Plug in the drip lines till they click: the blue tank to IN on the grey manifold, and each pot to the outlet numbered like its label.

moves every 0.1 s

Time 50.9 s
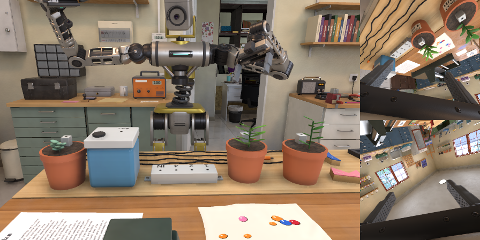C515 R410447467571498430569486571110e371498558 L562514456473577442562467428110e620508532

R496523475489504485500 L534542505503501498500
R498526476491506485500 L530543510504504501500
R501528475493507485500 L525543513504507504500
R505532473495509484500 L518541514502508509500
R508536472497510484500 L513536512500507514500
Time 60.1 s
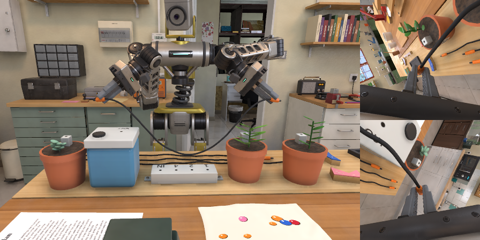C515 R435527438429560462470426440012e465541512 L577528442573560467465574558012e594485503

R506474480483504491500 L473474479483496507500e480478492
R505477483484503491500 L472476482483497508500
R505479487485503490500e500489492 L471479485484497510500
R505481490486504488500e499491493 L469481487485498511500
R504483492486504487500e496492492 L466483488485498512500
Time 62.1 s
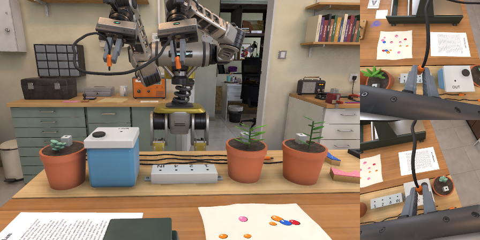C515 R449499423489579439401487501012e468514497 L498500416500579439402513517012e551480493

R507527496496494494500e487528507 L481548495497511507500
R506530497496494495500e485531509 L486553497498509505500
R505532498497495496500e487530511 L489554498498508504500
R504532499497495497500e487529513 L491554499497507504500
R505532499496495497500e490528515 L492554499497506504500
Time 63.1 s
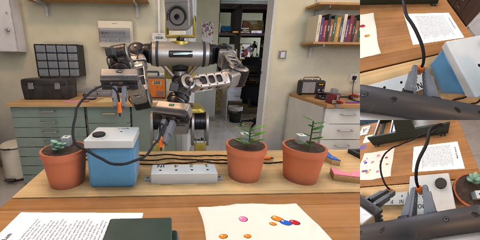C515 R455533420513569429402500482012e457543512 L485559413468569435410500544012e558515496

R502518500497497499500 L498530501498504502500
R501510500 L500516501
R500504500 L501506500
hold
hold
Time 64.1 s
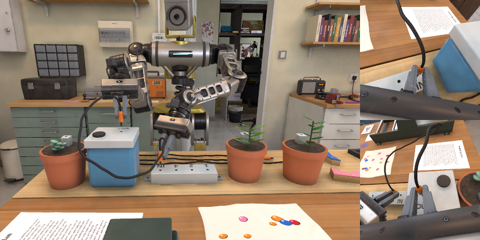C515 R456539420516567428402500479012e456547516 L485567414464567435412499548012e557519497

R500505500 L500506500
R499511499 L500511499500500501500
R499512499500500499500 L500512500
R500509500 L500509500
R500510501 L500509500
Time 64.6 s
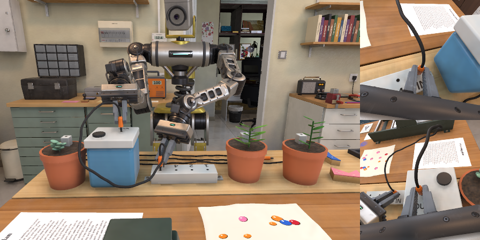C515 R455543420516567428402501479012e456548517 L485572413464567435412498548012e556522498

R500511501 L501512501
R500513501502500501500 L501514502501500499500
R500517501505500501500 L502516502504500498500
R500517501505499501500 L503517502505500498500
R500520501506499501500 L503519502505499498500
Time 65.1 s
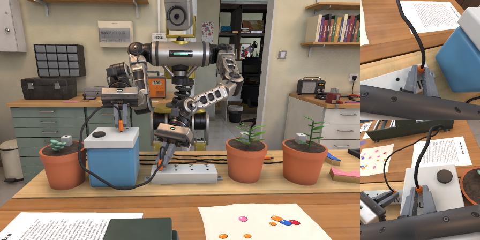C515 R455546420515567427402500479012e456549519 L485575414464567435412499548012e554523499

R500520500 L503519501
R501516499 L502516501
R501512499504500500500 L502511500503500498500e498498499
R500506499503500499500 L501506500502500499500e502497498
R500502499501500499500 L500501500500500500500
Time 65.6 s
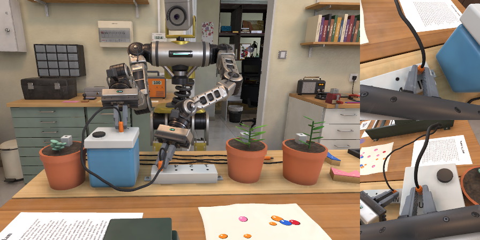C515 R455547420515568428402501479012e456549519 L485575413464567435412499548012e554522498

R500499499499500499500 L500498500499499501500
R501498499 L500497500
hold
hold
L500500500
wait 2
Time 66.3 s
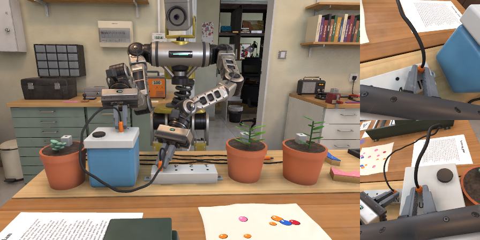C515 R455547420516568428402501480012e456550519 L485575413464567435412499547012e555522498

L500500500500500500500
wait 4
R501498500499500500513 L500500500500500500513
hold
R500499500
hold
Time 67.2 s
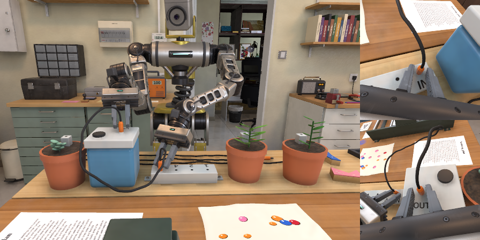C515 R456546420516567428402501480025e456550519 L485575413464567435412499547025e555522498

R499499501 L501499501
R498494506499499502500 L503493505499500499500
R497488512499499505500 L506486510497501496500
R494486518499498509500 L512481517496501491500
R491487522498497514500 L519480522495500487500
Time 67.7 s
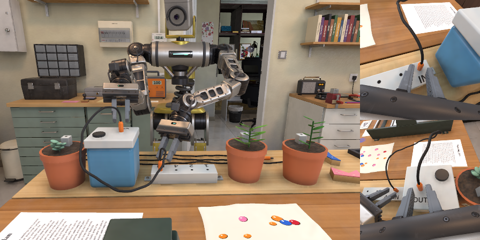C515 R454542425512567427403493478025e455551520 L488570418468567433412506548025e561521498

R489493521498497517500 L522484523494501484500
R489499518499496518500 L522489522494502482500
R488501514499496518500 L522492520495502482500
R486502512500496518500 L522493519496502481500e512488498
R486502511501495519500 L521495518498502481500e509486497
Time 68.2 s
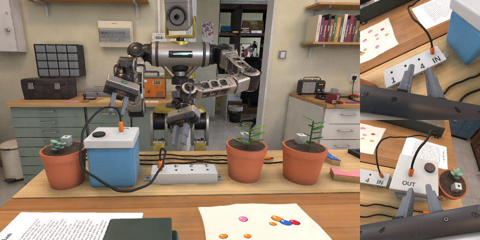C515 R448540434495567426412462472025e447555525 L500563429487566426421538548025e572517498

R486502509501495519500 L521495517498502481500
R485502508502495518500 L521496516499502481500
R485502508503495518500 L521496515500502481500
R485502507504496518500 L521497514502502481500
R485503506505496518500 L521498513503501481500
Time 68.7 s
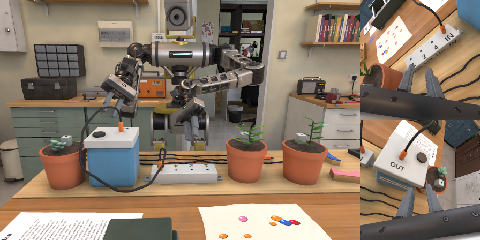C515 R440541439478566428433436462025e437556527 L511561438507566425441564550025e576511497

R485503506506496518500 L522498512503501481500
R485503506507496517500 L522499512504501481500
R485503507508497517500 L523499511506501482500e499487497
R485504508508497517500 L523499510507501482500
R485505508509497516500 L525500510508500483500
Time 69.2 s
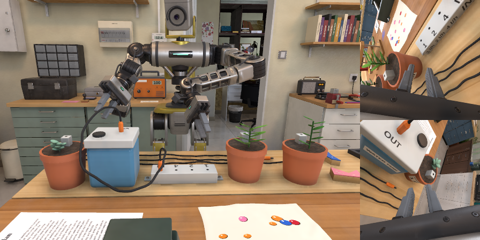C515 R432543443461565435460424448025e428554527 L523560444528565430467575557025e576505496

R485506509511498515500 L526501510509500483500
R485507509512498515500 L526502509510499484500
R485510509513498514500 L526504509511499485500
R485512508513498513500 L527505510513499486500
R485514508514498512500 L527506510514499487500
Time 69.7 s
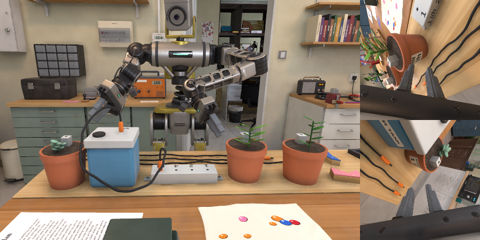C515 R424548448446566448483431430025e421551527 L538561449548567443489569571025e578502496

R484516509515498511500 L527508510515499488500
R484519509516498510500 L527509511516499489500
R484521508517498509500 L527510511516498490500e504497501
R485522508518499508500 L527511511517498492500
R485522508518499506500 L527512511518499494500
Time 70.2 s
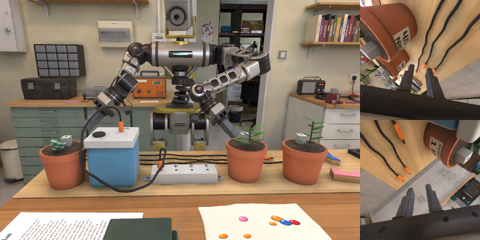C515 R415558452435569467496454411025e416549527 L553566454563569465499546589025e581501497

R485524509518498505500 L527514512518499495500
R484525509518498503500 L527515512518498496500
R484527508519499502497 L527515511519498498497
R485526507518499501500 L526515511518499500500
R487524506516498500500 L524515510516499501500
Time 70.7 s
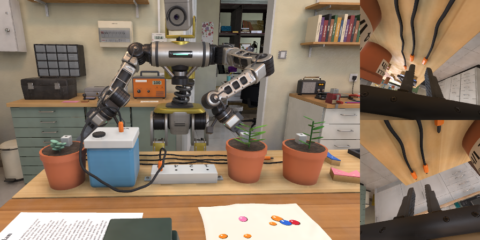C515 R407572457432573490500487401022e414548526 L567574460568573491499514599022e586504499

R490518505512498499500 L518511508512499501500
R494511503508499499500 L511507505508499501500
R497505501 L505503502
hold
hold
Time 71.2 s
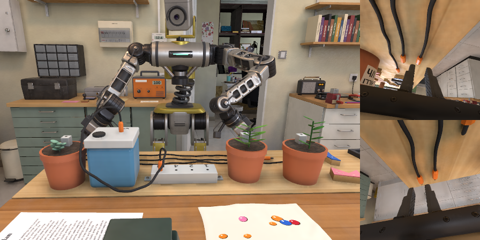C515 R403578458433574499502500400022e414547526 L573578463567574501498500600022e588505500

R500501500 L501501500
R496506499 L505505499
R492511498 L509510498501500500500
R490515498500499500500 L510515498
R491517498 L509517498
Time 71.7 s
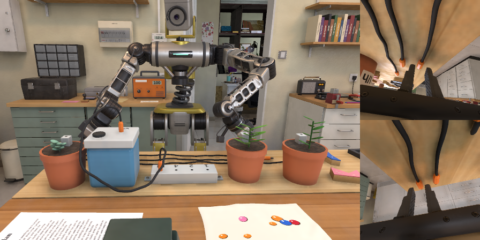C515 R400583458433574498503500400022e414548527 L577583462567574502497500600022e589507501

R495514499 L505513499500501501500
R499508500 L502508500
R500503500
R500501500 L500501500
hold
R500501500500500500478 L500501500500500500478
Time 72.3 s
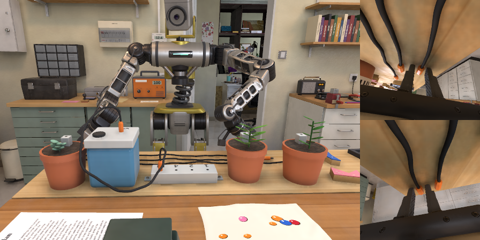C515 R399586458433574498503500400022e414548527 L578586462567575501498500600022e589509501

hold
hold
hold
hold
hold
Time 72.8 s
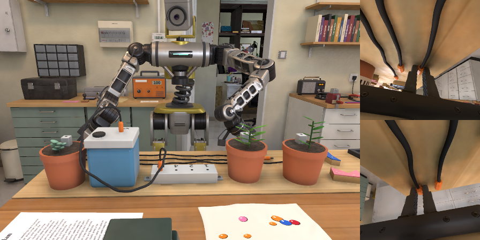C515 R399586458433574498503500400012e414548527 L578586462567575501498500600012e589509501

hold
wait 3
R502494500498501501500 L501494500498499499500
R504485500495502502500 L502485500496498497500e503489499
R508471499491503503500 L502471499491496496500
R511462498488504504500e503500498 L502461498488495495500
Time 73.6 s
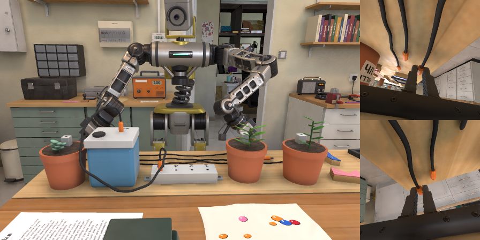C515 R402577457430571493500490401012e413548528 L578577461570572497495510599012e590505501

R515457496485506503500e511502496 L504457495485494496500
R518457493483507502500e527510496 L504457493483493497500
R519457490482507501500e537511493 L505458490483493498500e508478503
R518459489483507500500e536506490 L505459487483494498500e504473501
R518460486482507500500e531499486 L505461484483494499500e503475502
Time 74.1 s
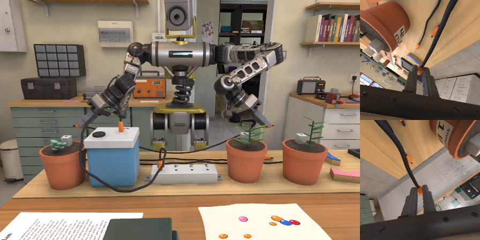C515 R411554453427566480488459409012e427552524 L580554456574566483484541590012e595492503

R520462483482506499500e534496484 L505462482482494500500e504481503
R521463481482506497500e541495484 L506463481482494501500
R521464481483506496500e546492485 L506464480482494502500
R522466480483506496500e545488486 L506466480483494504500
R522468480483506496500e540485487 L505468480483495504500
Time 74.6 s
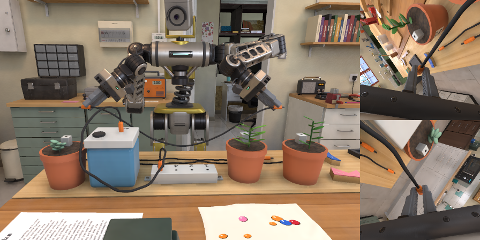C515 R423534442428561468475434430012e449548515 L583534445573562471472566570012e598484505

R523469480483505495500e530484487 L505470480482495505500
R524471481483504493500 L505471481482494505500
R524473482483504492500 L505473483483494506500
R525475482484504491500 L504475485484495507500
R526478484485503490500 L503478487484495508500
